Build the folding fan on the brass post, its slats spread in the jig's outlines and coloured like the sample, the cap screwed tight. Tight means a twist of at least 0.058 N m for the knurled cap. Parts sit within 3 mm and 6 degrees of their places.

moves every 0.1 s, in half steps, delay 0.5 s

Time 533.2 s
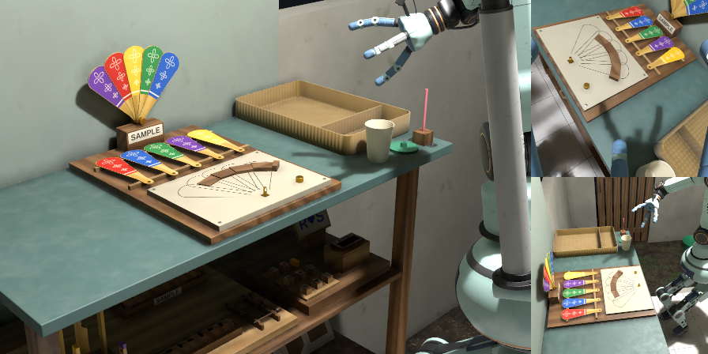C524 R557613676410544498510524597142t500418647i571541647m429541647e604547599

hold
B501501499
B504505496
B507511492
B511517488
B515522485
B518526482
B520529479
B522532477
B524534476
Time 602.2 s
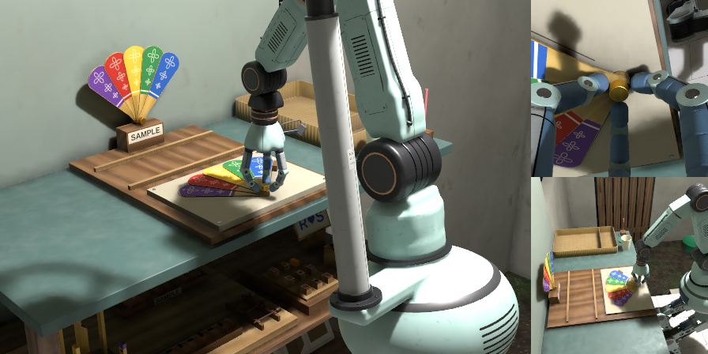C524 R497679643500600500499500400024t500480647i518510646m482510647e537552599

R500500500500500500500t500505500i496498500m505497500
hold
Rt500505500i496497500m505497500
Rt500505500i496497500m505497499
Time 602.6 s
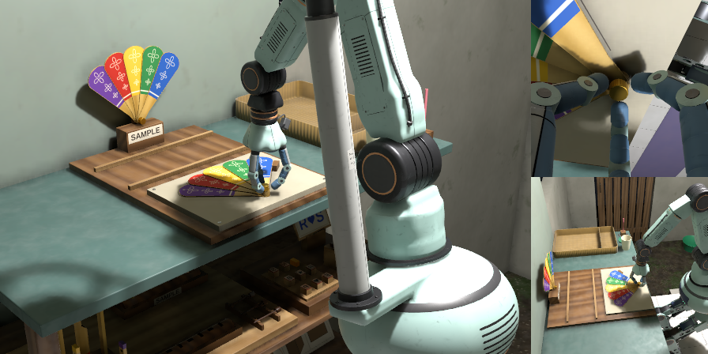C524 R497679643500600500546500411024t500480647i518510646m482510647e537552599

Rt500500499i496497500m501499499
Rt500502499i498499499m503498498
Rt500505497i494497496m507496496
Ri495498497m507496497
R500500500500508500500
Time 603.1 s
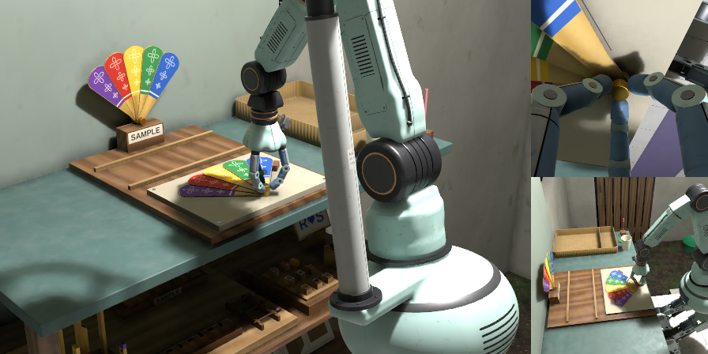C524 R497679643500600500547500412016t500484647i514509647m486508647e537552599

R500500500500546500500
R500500500500586500500
R500500500500606500500i495497497
R500500500501610502500t500505498i494496497m507496497
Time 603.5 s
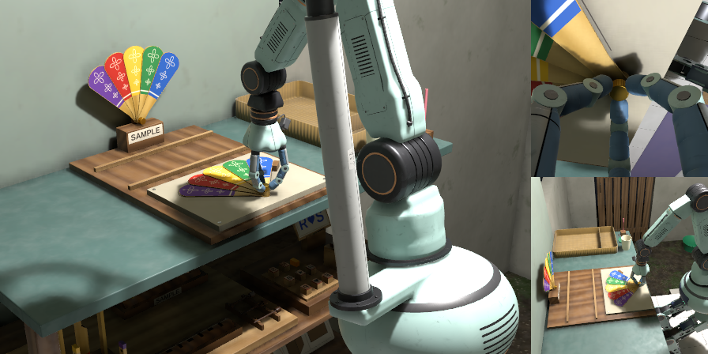C524 R497679643500600500547500412014t500485647i513507647m487507647e537552599

R500500500501612502500t500506498m508495496
R500500500500610500500i493496497
R500500500500608500500
R500500500500610500500t500506497i492497496
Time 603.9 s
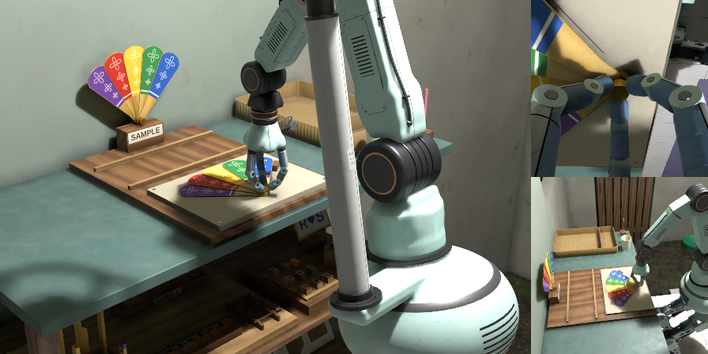C524 R497679643500600500515500401014t500485646i513508646m487507647e537552599

R500500500500612500500
R500500500500610500500
R500500500500610500500
R500500500500610500500
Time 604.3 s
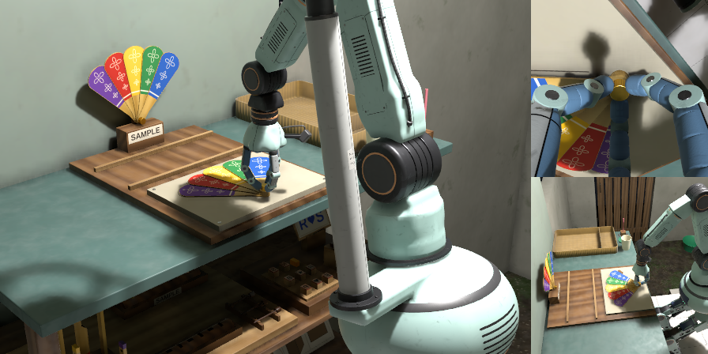C524 R497679643500600500431500428013t500485647i513507646m488507647e537552599

R500500500500610500500
R500500500501610502500
R500500500501610502500
R500500500500610500500
